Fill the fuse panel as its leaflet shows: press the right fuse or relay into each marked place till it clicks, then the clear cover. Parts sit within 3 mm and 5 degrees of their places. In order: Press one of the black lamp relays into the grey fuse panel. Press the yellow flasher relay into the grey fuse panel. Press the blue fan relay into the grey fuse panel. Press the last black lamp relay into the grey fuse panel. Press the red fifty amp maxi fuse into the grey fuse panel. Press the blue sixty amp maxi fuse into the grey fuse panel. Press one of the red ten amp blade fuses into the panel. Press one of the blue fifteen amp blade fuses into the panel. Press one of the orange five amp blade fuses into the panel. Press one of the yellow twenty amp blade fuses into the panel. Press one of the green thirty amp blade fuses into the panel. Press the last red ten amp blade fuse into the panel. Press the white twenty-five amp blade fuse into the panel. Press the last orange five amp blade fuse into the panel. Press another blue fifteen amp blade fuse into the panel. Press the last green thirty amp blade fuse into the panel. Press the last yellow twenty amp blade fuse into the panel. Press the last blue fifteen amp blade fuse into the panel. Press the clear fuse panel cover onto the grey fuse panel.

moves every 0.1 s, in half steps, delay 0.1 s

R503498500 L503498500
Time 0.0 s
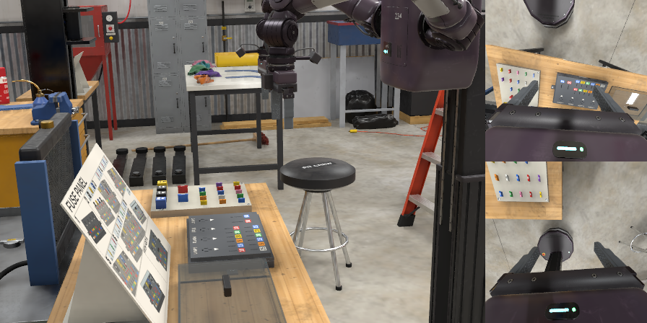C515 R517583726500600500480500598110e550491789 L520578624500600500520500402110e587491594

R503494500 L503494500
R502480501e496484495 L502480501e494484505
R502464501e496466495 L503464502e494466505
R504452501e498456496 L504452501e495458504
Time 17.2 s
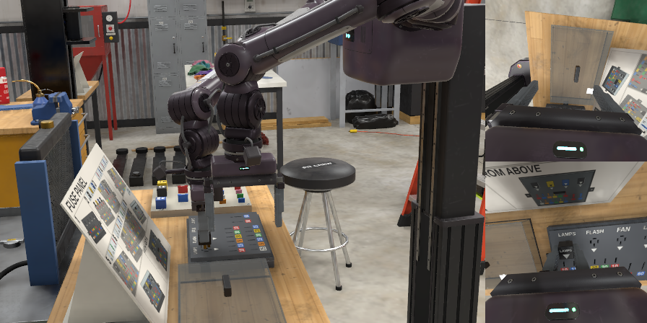C515 R474630569500600500490500600027e508534629 L497602514500600500401500490110e559499491

hold
hold
hold
R505498509
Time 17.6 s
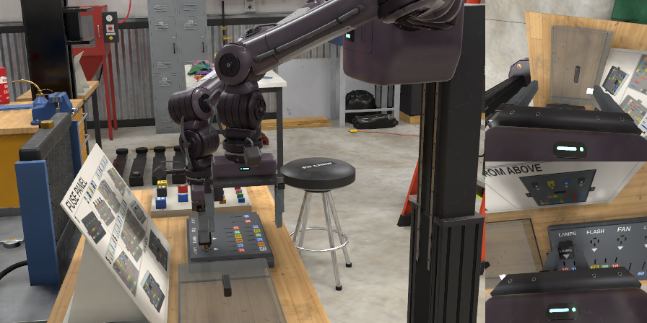C515 R474630569500600500490500599027e508534629 L497603514500600500401500490110e559499491

R504496511
R504496508
hold
hold
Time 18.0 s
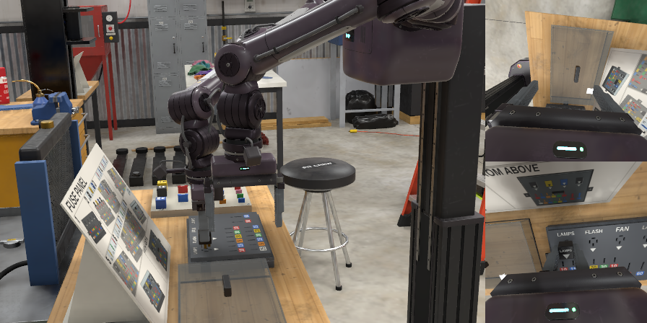C515 R474630570500600500490500599027e508534631 L497603514500600500401500490110e559499491

R505500506
R504502511
R504502511
R505504506
R504508505
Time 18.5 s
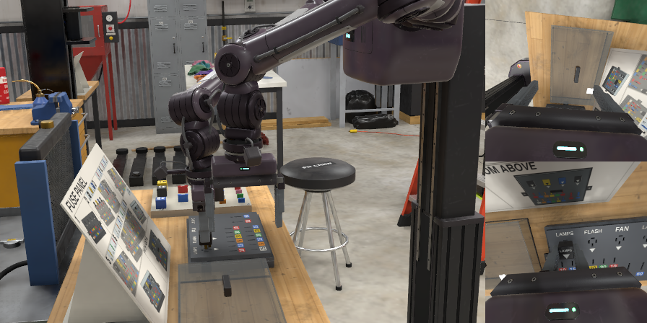C515 R474630571500600500490500599027e507534632 L497603514500600500401500490110e559499491

R503512502
R503512502
R503520502
R503526502
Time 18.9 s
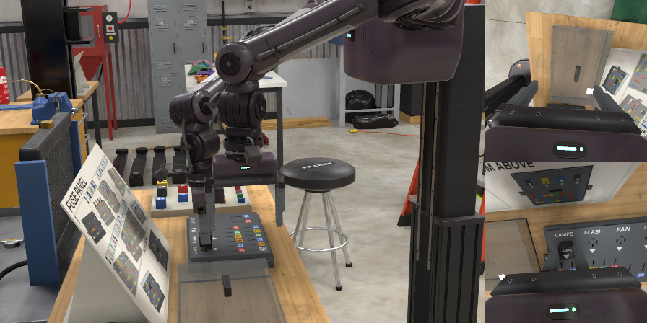C515 R474632571500600500490500599027e509535630 L498602515500600500401500490110e559499491

R503532502
hold
hold
R505498506
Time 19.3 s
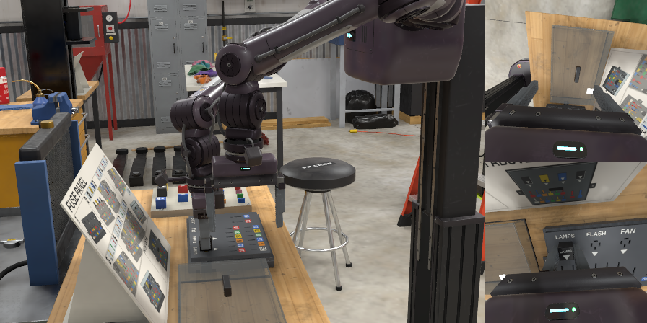C515 R474635570500600500490500599027e511536627 L497603514500600500401500490110e558499491

R505490506
R504488505
hold
R504486505
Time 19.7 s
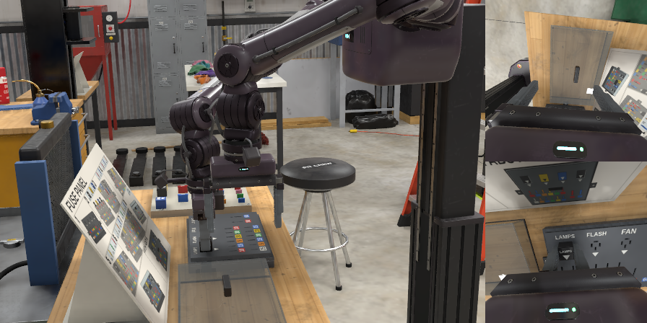C515 R474635570501600500490500599027e510536629 L497603514500600500401500490110e559499491

hold
hold
R504488505500500500511
hold
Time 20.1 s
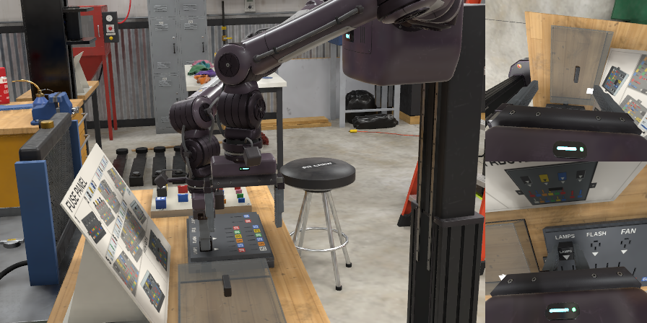C515 R474635570500600500490500599027e510536629 L497603514500600500401500490110e559499491

hold
hold
hold
R507496508
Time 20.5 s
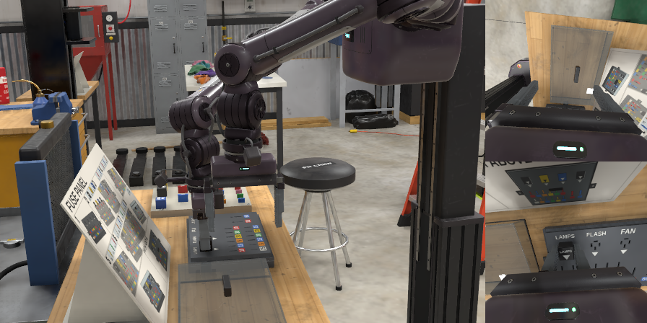C515 R474634570500600500490500600037e510536629 L497602514500600500401500490110e559499491

R507498508
R505482506
R501466508
R495466529e472484534
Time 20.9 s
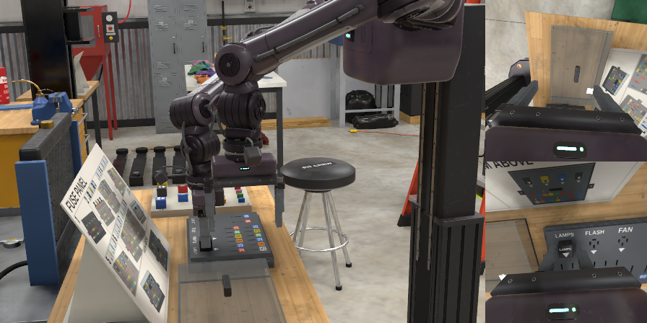C515 R474632571500600500490500599038e508535631 L497603514500600500401500490110e559499491

R490474553
R480486578
R473496593
R471500604
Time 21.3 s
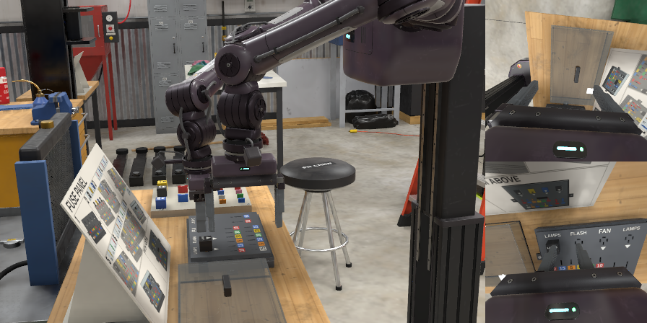C515 R471626580500600500490500600038e501533644 L497603514500600500401500490110e559499491

R471500606
R471500604
R471502604e494490576
R471502604
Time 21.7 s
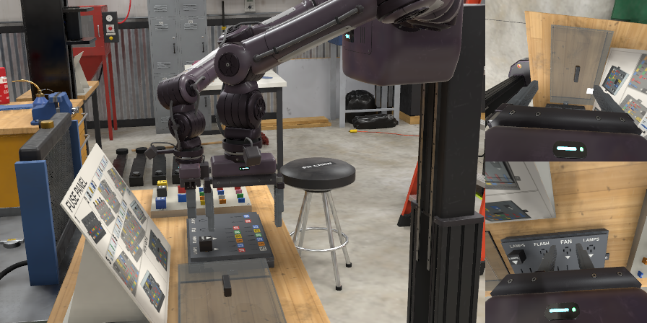C515 R464627603500600500490500600038e497534665 L497602514500600500401500490110e559499491

R468500604
R468500604
R469500605
R469500605
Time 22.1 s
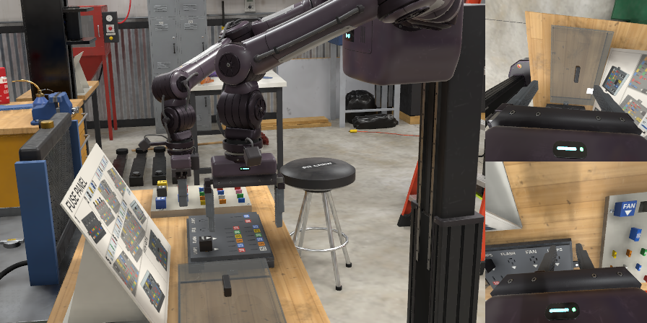C515 R457627626500600500490500599038e497531682 L497603514500600500401500490110e559499491

R469500602e509482547
R469500602
R469500602
R468500604 L502498501
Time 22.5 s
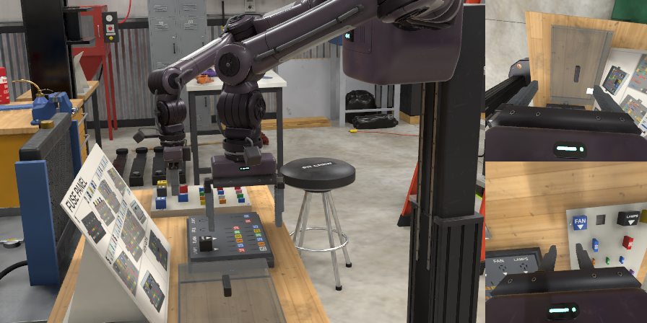C515 R449628649500600500490500599038e500528695 L497602514500600500401500490110e559499491

R469500602
R469500602
R469500602
R472502595
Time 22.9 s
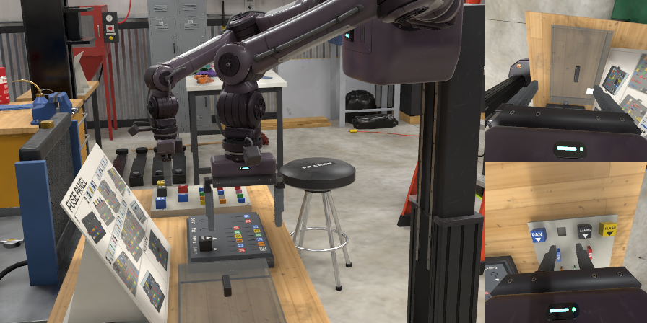C515 R442628672501600500490500599038e502527701 L497602515500600500401500490110e559499491

R476504587
R482508562
R492512537
R499508514
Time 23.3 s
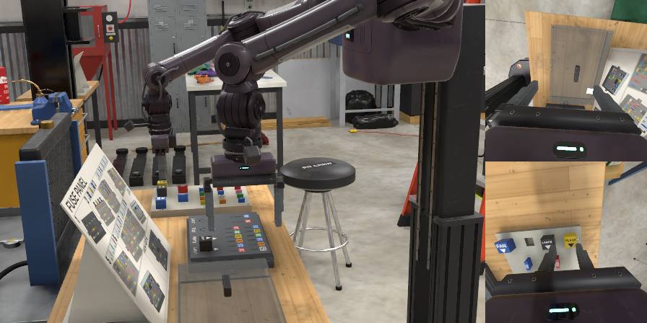C515 R436630691501600500490500600038e502527700 L497602515500600500401500490110e559499491

hold
hold
R504498501
hold
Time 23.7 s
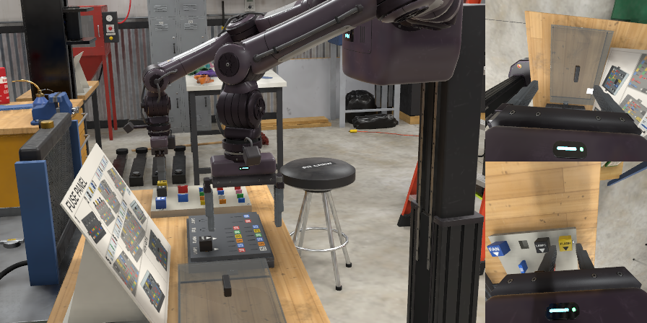C515 R435631693500600500490500599038e502528699 L497602515500600500401500490110e559499491

hold
hold
hold
R505498496
R506498495
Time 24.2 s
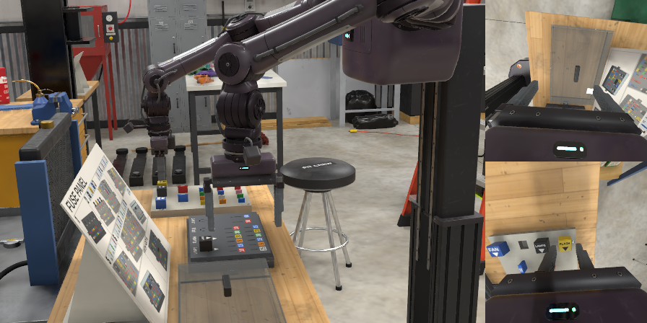C515 R435631693500600500490500600038e502528699 L497602515500600500401500490110e559499491

R506498495
hold
hold
R503508500
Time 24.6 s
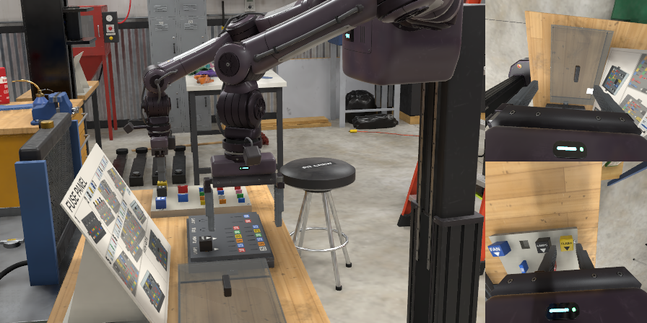C515 R435631692500600500490500600038e502528699 L497602515500600500401500490110e559499491

R503520500
R504522498
R506518499
R506514499
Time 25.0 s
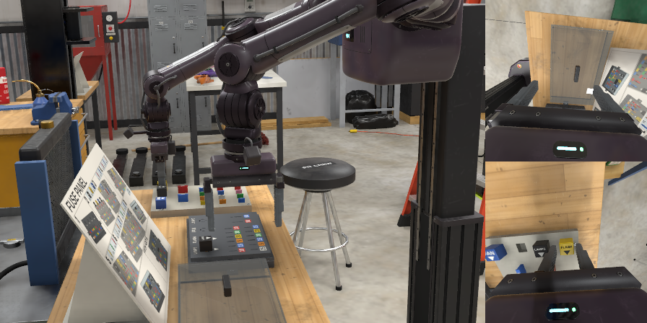C515 R435635692500600500490500599038e501530696 L497602515500600500401500490110e559499491

R504510501
hold
hold
hold
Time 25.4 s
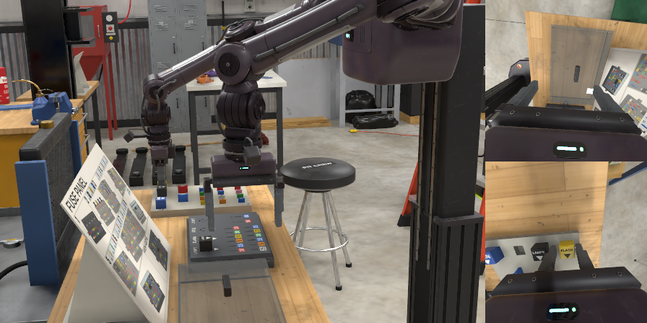C515 R435638692500600500490500599038e500532693 L497602515500600500401500490110e559499491

R507496501499500502462
hold
R507498501500500500500
R504498498
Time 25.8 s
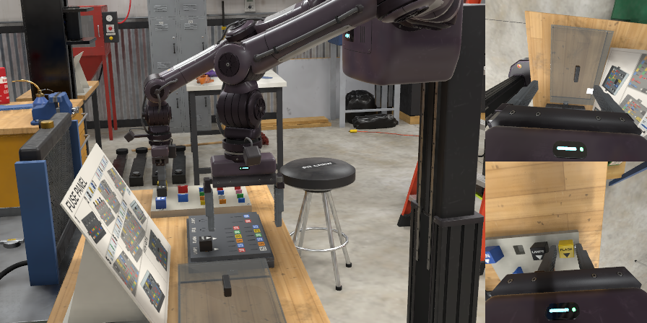C515 R435638692500600500490500599038e501532695 L497602515500600500401500490110e559499491

hold
hold
R506486499
R506466499
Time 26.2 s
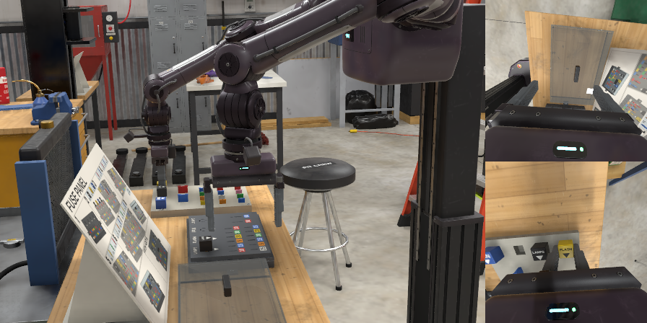C515 R435637692500600500490500599027e501532693 L497602515500600500401500490110e559499491

R510452490e501468528
R516450472
R525458448
R534474423
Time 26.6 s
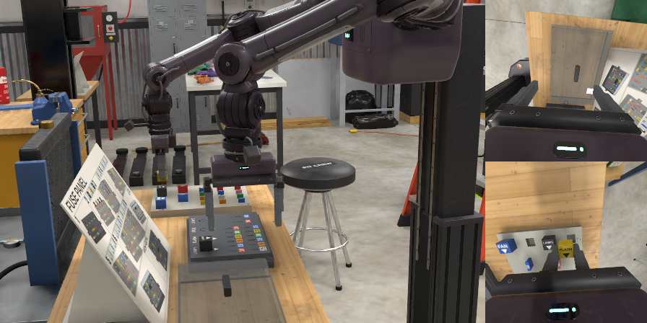C515 R437628688500600500490500599027e502526701 L497602515500600500401500490110e559499491

R537488407
R537496403
R539498401
R540498399e484508465
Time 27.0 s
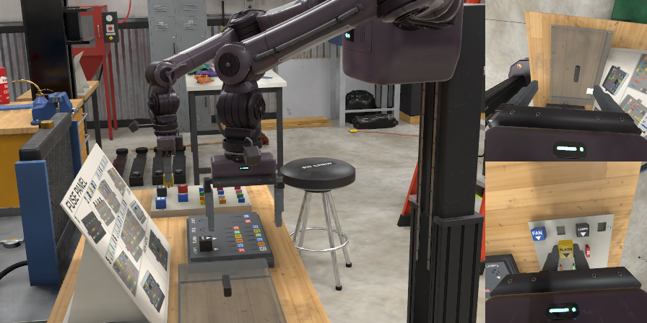C515 R444626667500600500490500599027e503526703 L497602514500600500401500490110e559499491

R539498401e483506459
R539498401
R541500401
R539500401
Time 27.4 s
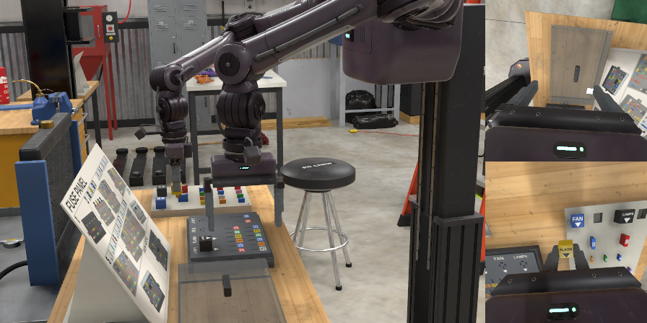C515 R452626644500600500490500599027e500528696 L497602514500600500401500490110e559499491

R537500403
R540500402
R540500402e489508426
R537498403
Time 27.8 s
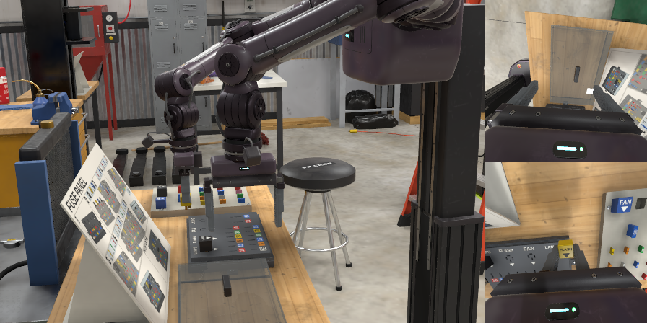C515 R460626622500600500490500599027e497532683 L497602514500600500401500490110e559499491

R537498403
R539500404
R537500407
R534502413
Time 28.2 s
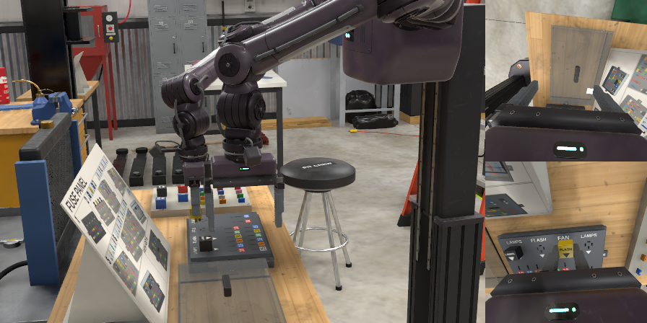C515 R468626600500600500490500599027e497534666 L497603514500600500401500490110e559499491

R528508431
R520514457
R512514481
hold
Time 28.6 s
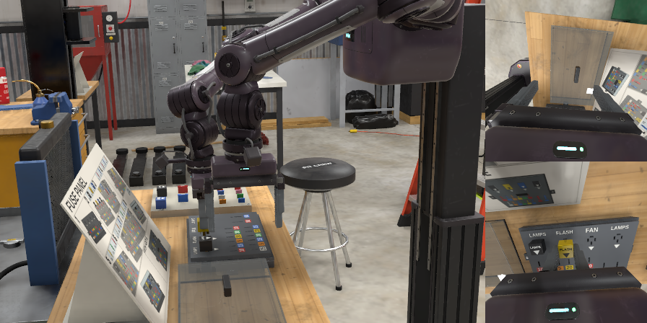C515 R473629586500600500490500599027e500536651 L497603514500600500401500490110e559499491

hold
R500498503
hold
hold
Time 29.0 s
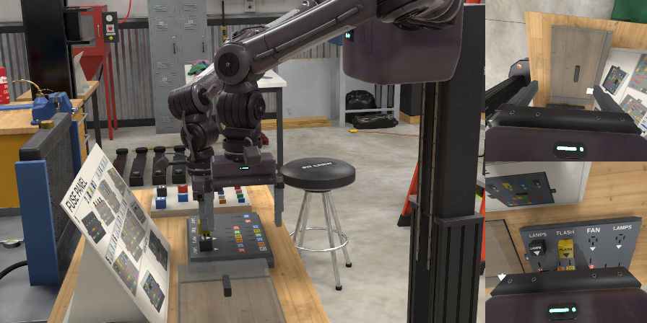C515 R473630586500600500490500599027e500536650 L497602515500600500401500490110e559499491

hold
hold
R499496507
hold
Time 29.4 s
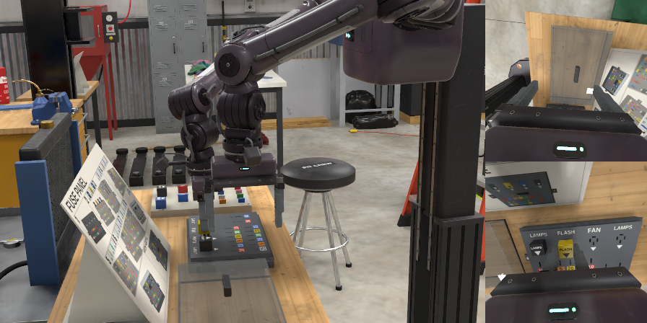C515 R473630585500600500490500599027e500536650 L497603514500600500401500490110e559499491

hold
hold
R505504504
R505510504
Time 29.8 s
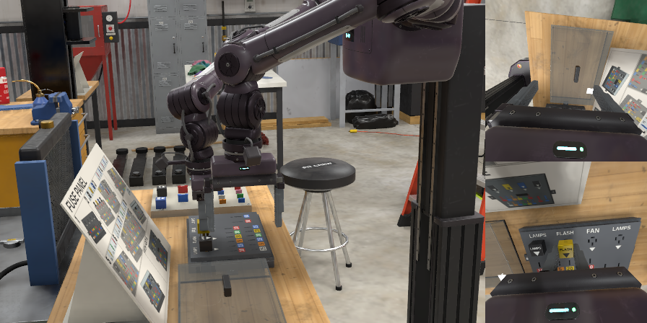C515 R473629586500600500490500599027e500536651 L497603514500600500401500490110e559499491

R505512504
R503512502
R503514502
R502514504
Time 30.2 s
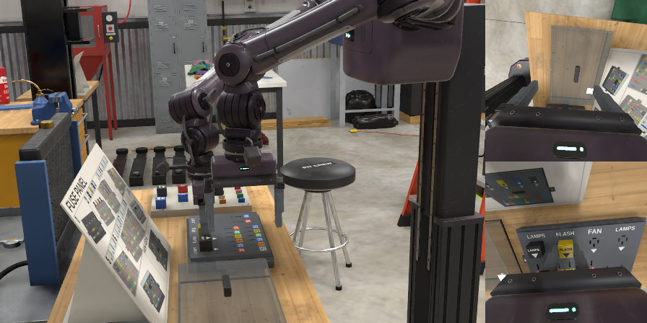C515 R473632586500600500490500599027e501537650 L497602514500600500401500490110e559499491

R502518504
R502522504
hold
R502512504
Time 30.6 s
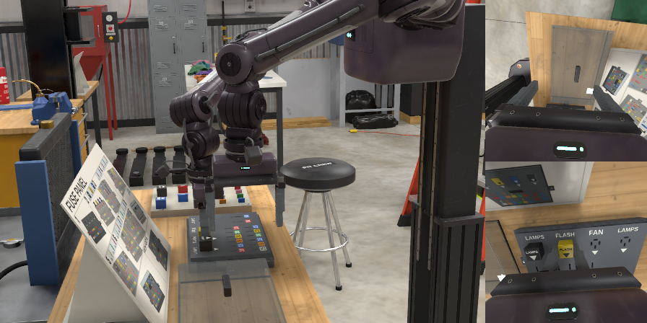C515 R473634586500600500490500599027e501538649 L497602514500600500401500490110e559499491

R502504504
R502496504
R502494504
hold
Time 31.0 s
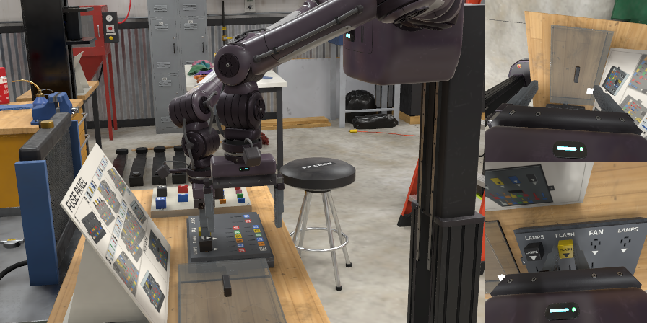C515 R473634586500600500490500599027e501538649 L497603514500600500401500490110e559499491

hold
hold
R502494504500500500511
Re497490490
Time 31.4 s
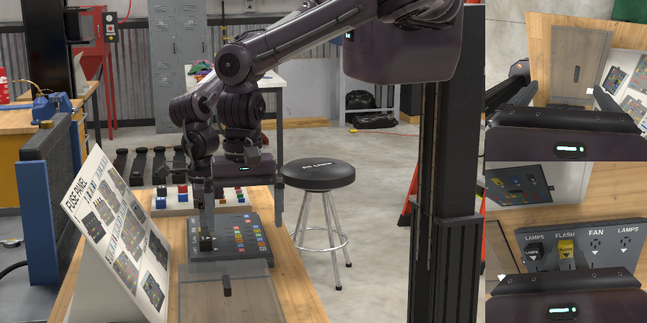C515 R473634586500600500490500599027e501538650 L497602514500600500401500490110e559499491

hold
hold
R502494504
hold
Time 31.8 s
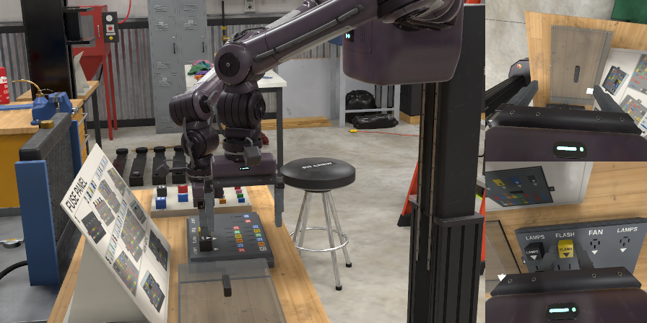C515 R473634586500600500490500599038e501537650 L497602514500600500401500490110e559499491

R503496502
R503482502
R501466506
R493466522
R484476543
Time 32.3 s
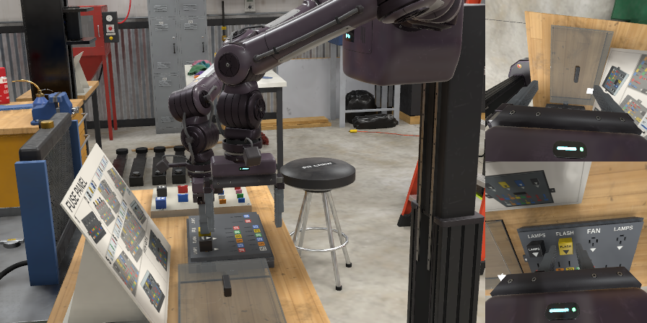C515 R473630586500600500490500599038e500535651 L497603514500600500401500490110e559499491

R469488567
R461496583
R457500591
R455502594
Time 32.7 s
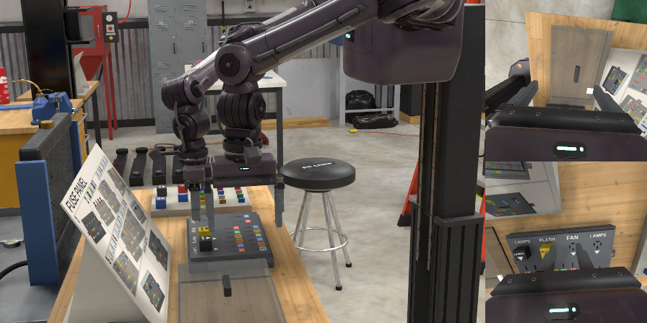C515 R466627599500600500490500599038e497534663 L497602514500600500401500490110e559499491

R455502594e495484552
R455502594
R455502594
R455502594
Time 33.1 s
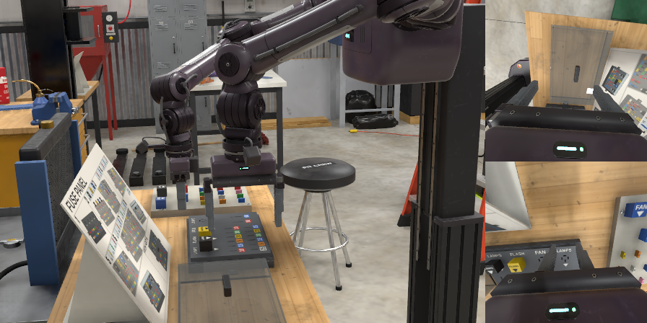C515 R456627620500600500490500599038e496531676 L497602514500600500401500490110e559499491

R455500594
R455502594
R458504587
R464506576
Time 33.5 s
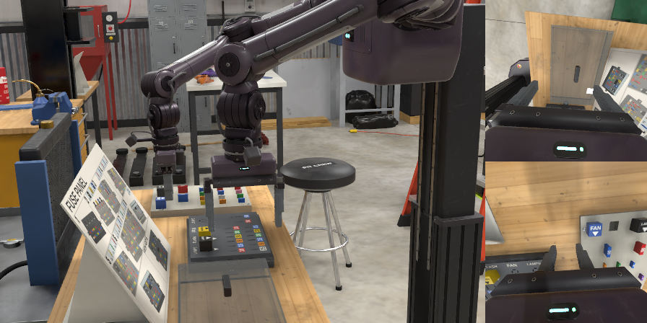C515 R446628641500600500490500599038e497530685 L497602514500600500401500490110e559499491

R474510556
R486512535
R496508515
hold
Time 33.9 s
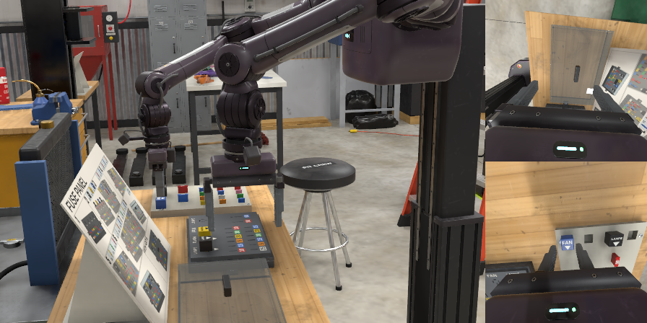C515 R439631653501600500490500599038e498530687 L497602515500600500401500490110e559499491

hold
hold
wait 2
R504500501
hold
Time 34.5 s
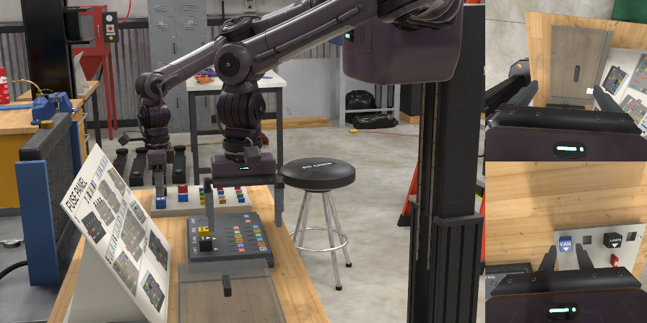C515 R439631654500600500490500599038e498530687 L497602514500600500401500490110e559499491

R504498501
hold
hold
R504508501
R504520501
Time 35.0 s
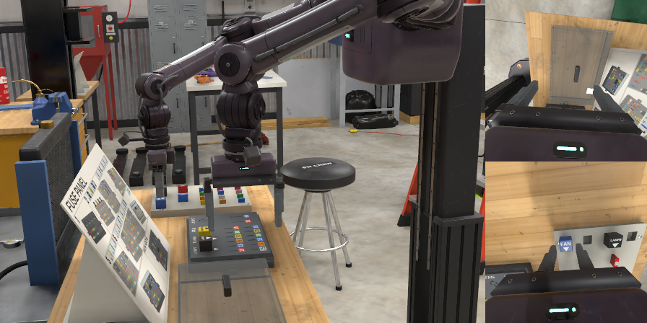C515 R439631654500600500490500599038e498530687 L497602514500600500401500490110e559499491

R504524501
R503520500
R503514500
R504508501
